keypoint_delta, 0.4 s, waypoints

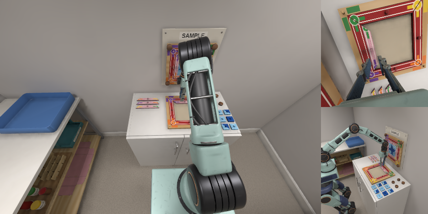R 160 638 619, -1 100 -9, 6 -9 -99, 28. Base. Camera 1509, 0 77 63, 100 0 0

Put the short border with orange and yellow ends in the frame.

R399492497487499501529502513
